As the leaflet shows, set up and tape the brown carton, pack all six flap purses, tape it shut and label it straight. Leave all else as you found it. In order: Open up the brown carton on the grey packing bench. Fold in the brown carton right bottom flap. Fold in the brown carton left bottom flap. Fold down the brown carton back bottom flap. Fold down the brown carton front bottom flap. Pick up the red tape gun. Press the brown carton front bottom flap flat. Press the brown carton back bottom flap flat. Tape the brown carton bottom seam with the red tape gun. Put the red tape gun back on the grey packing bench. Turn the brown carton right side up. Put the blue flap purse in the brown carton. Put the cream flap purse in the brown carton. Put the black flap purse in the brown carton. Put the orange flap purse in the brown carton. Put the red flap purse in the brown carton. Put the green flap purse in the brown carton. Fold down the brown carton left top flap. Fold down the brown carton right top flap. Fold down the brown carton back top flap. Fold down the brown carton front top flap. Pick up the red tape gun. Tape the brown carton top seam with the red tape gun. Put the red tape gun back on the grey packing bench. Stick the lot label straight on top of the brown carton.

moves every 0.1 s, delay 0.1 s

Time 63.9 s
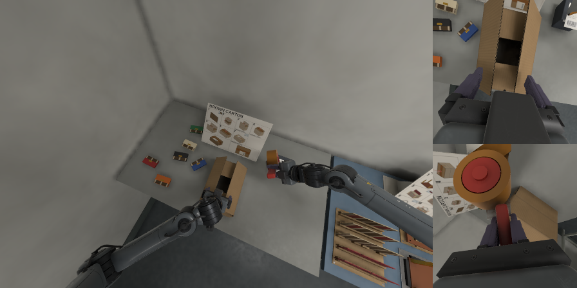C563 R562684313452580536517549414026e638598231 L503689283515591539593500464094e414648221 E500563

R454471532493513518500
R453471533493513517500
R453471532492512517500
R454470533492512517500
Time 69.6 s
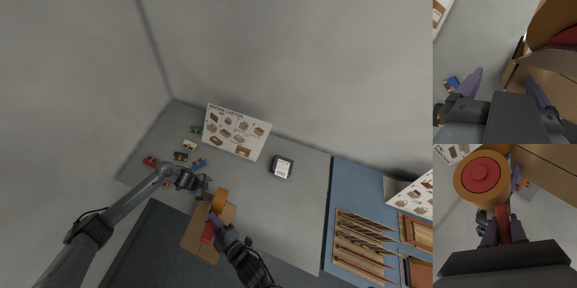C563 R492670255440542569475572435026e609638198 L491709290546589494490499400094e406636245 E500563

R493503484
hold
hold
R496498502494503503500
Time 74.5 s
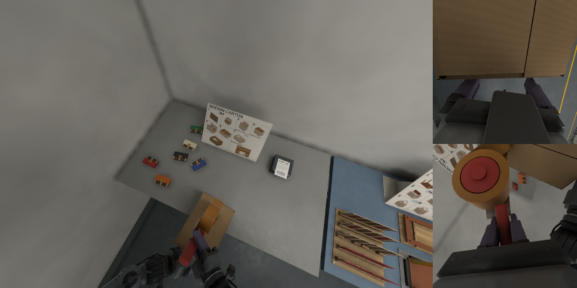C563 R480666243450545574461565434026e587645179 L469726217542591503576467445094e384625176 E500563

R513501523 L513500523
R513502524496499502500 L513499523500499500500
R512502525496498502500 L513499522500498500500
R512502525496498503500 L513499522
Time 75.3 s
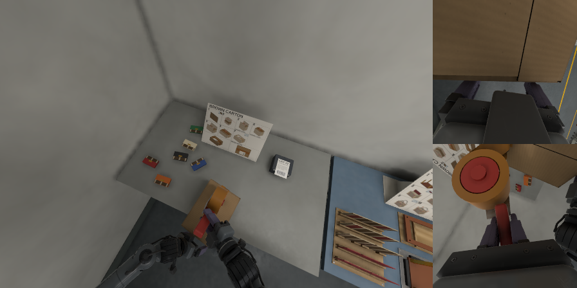C563 R490665262446547570462560430026e600643195 L479727234542591505579467448094e394636183 E500563

R513502524496499502500e522490530 L513499523501499500500
R512502522496499502500e520489528 L512499521501498500500
R507503514 L508499514
hold
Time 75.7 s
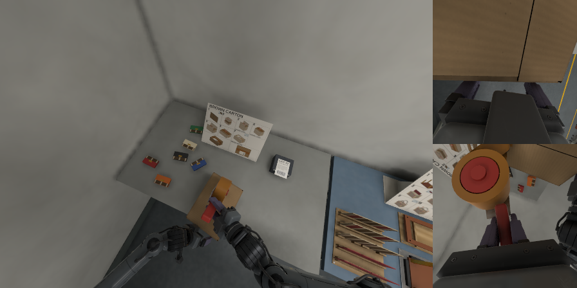C563 R495664272443548567463557427026e609639206 L484727243541591506580467450094e399641188 E500563

hold
hold
R504503508 L504500508
R507502517496500501500 L507500516
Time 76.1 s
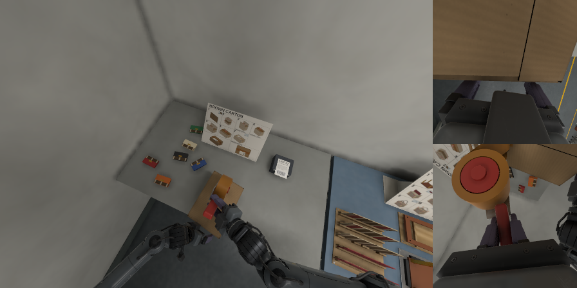C563 R496664274443548567463558427026e609639207 L484727244541591506580467450094e400642188 E500563

R510502522496500501500 L510499522
R510502521496500502500 L510499521
R510502520 L509500519
R510503521497500501500 L509500521
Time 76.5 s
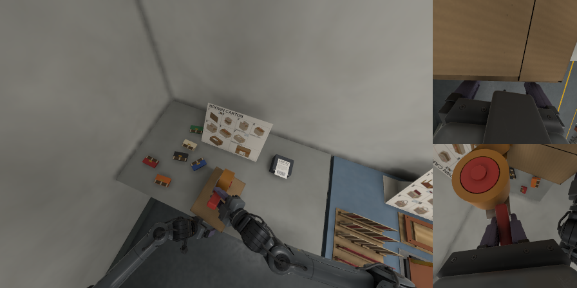C563 R499663282443549566462555426026e614635214 L488727251541591506580467450094e405645193 E500563

R510503521497500501500 L509499521
R511503521497500501500 L510499520
R511503520496500502500 L509500520
R510503519 L508500519
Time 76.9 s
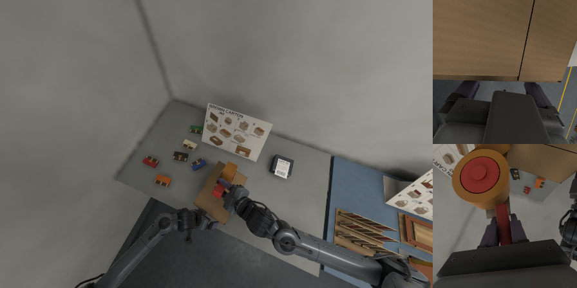C563 R503663291442549565462554425026e618631220 L491727259541591506580467450094e410648199 E500563

R506503512 L505499513
L503499506
hold
hold
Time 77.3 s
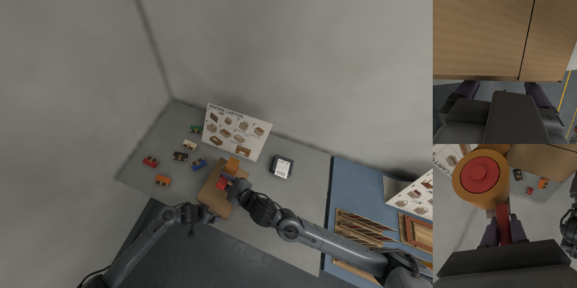C563 R506663296442550564461553424026e620629223 L494726264541591506580467450094e413649203 E500563

L496480495501501499500
L492461490502504499500
L486459490507512499500
L485463496511520499500
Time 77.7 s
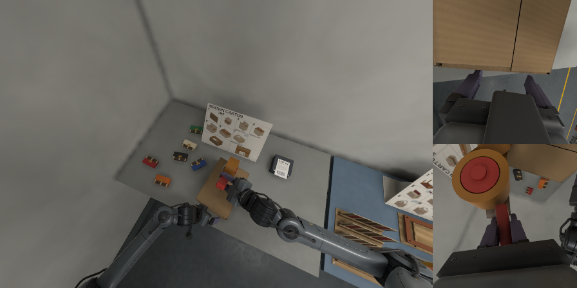C563 R506663296442550564461553424026e620628223 L492718262542591507579468447094e410648201 E500563

L486466501510525499500
L489468508508527500500
L492470514505528501500e485489556
L494474518502528501500e485481573
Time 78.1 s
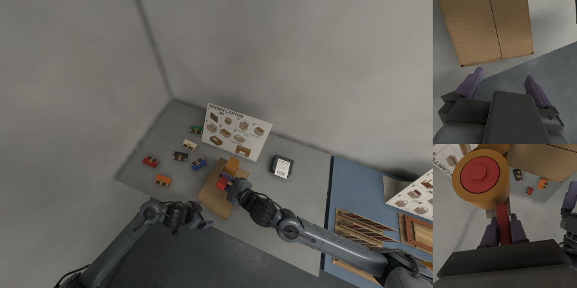C563 R506663296442550565461553424026e620629223 L486702263545589505555477420094e401644207 E500563

L495481522500527502500e492478572
L498488523499525501500e501477565
L502495529500526500500e506475561
L504502535502527498500e511473559
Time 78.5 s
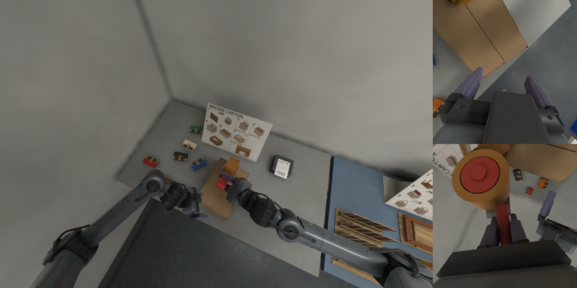C563 R506663296442550564461553424026e620629223 L485694272543590489519479404094e397636237 E500563

L507513539507525496500e510474547
L507524537512521495500e509483529
R501503501497501501500 L505532528513515495500e508496510
R501503502496503502500 L504535517511509496500
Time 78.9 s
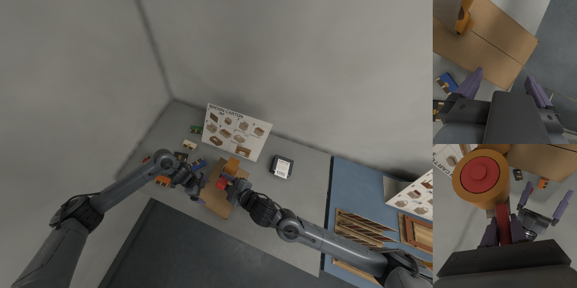C563 R506663296442550564461553424026e620629223 L488699288542589483482489402094e402626257 E500563

R501503503495504502500 L502527507
R499503499496504502500 L500516501502500499500
R489506484500502500500 L500509499501499500500
R480509466504501497500
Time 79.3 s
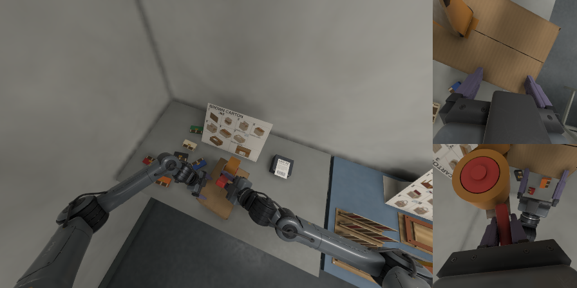C563 R506662297445550566457550425026e619630223 L489709293544589488473500404094e404627256 E500563

R475510456504501497500
R474510455503500498500e470524471
R474510456502499498500
R474509456502499499500
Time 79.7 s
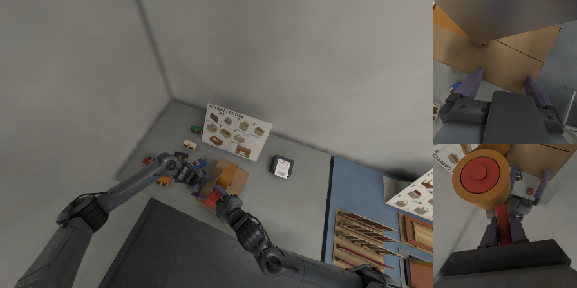C563 R497665281449546572460561432026e606641210 L489709293544589488473500404094e404627256 E500563

R474510456502500499500
R474510456502500499500
R474510456502500499500
R476510459501500499500
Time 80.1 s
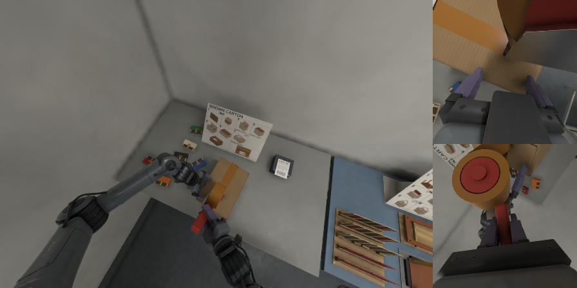C563 R486668263451542577463570439026e593647195 L489709293544589488473500404094e404627256 E500563

R484507474499499500500
R494504490
hold
hold
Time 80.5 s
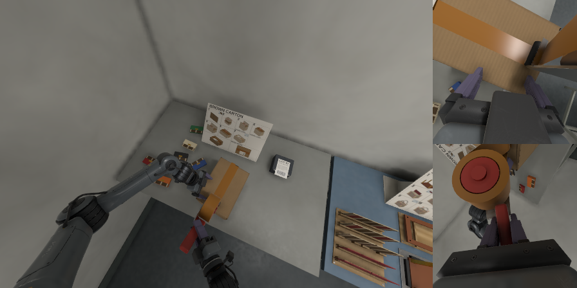C563 R480670252452540579466574442026e586648187 L489709293544589488473500404094e404627256 E500563

R491506485498500501500
R484509472501500499500e485501488
R480509467504499498500
R481510471507499496500
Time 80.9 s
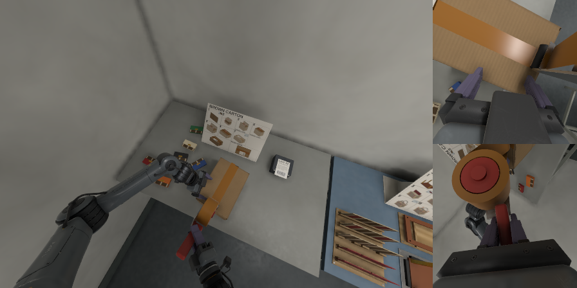C563 R476671246454538580467577445026e582648184 L489709293544589488473500404094e404627257 E500563

R483522474510500494500
R488531481512500493500
R496526492512499493500
R503516502509499495500
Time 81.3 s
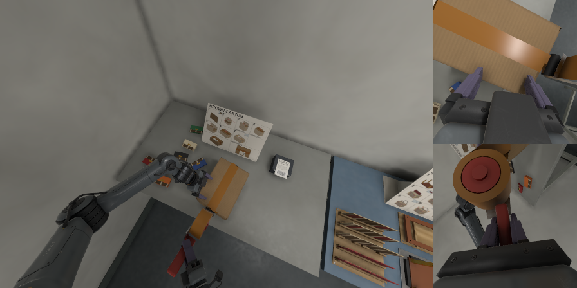C563 R469680235456530585474586456026e572648179 L489709293544589488473500404094e404627257 E500563

R504513504505500497500
R504513505
R503514504
R503514504
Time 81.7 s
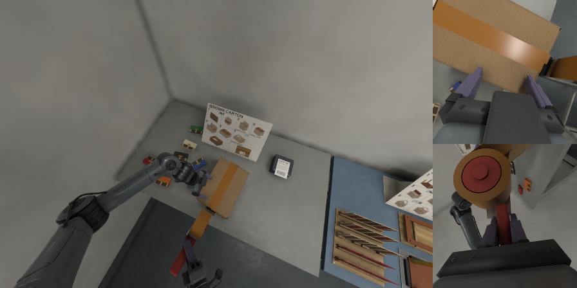C563 R470688235456527586477589461026e570648179 L489709294544589488474500404094e404627257 E500563

R503514504
R503512505
R503507505
hold
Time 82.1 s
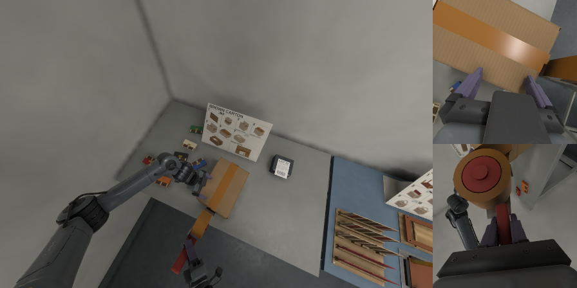C563 R470694235456527586477589461026e569648179 L489709294544589488474500404094e404627257 E500563

hold
hold
R503490495498499502500
R506480486491498506500e522497498
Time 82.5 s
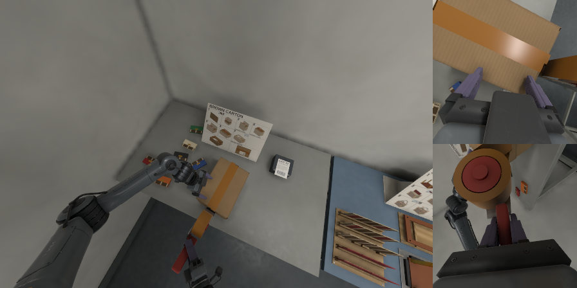C563 R470694235456527586477589460026e569648179 L489709294544589488474500404094e404627257 E500563

R515473475489498507500e532493493 L500508496
R527469471491500505500e537488488 L499506497
R538471473492502501500 L494496500
R546478482493504496500 L488484505
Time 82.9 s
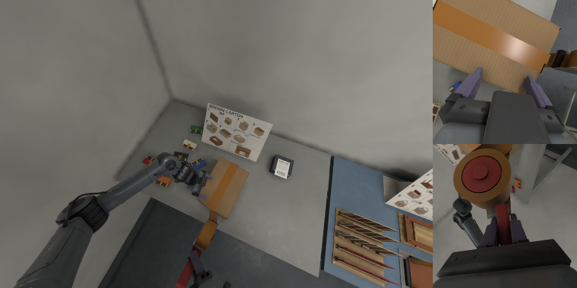C563 R479683224452537580470578445026e582645176 L488709294544589488474500404094e404627257 E500563

R554492496495507488500e529478478 L486472510
R561505509497509480500e519474468 L487471511500499500500
R563511513496509475500e510473464 L491482506
R563512514494509474500e503474465
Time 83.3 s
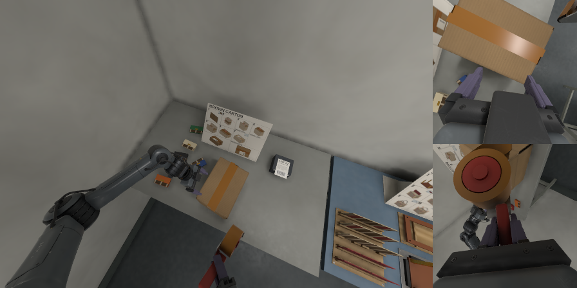C563 R503681224471553580481578441026e595635166 L483698297544589489475500403094e399623258 E500563

R562513515493507474500e498477470
R559512516491505474500e493484477
R557512517490504474500e487489480
R555512518489503475500e480493482
